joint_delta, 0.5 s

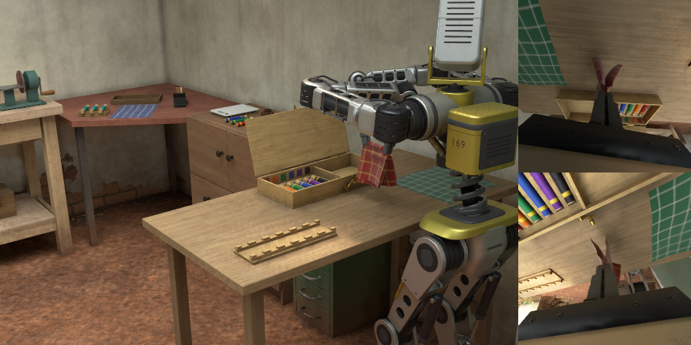R joints 96 11 -97 73 -64 93 -116, 431 -5 195, -34 6 -94, -5 -100 -5, 2. L joints 98 12 -92 127 -102 95 111, 313 2 196, 34 3 -94, 6 100 5, 2. Torso joints 421. Base. Camera -1274 1376 833, 83 -46 -32, -50 -86 -4

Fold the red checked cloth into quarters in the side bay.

R481580523443501431558501 L511550474403465437139501 B500500500
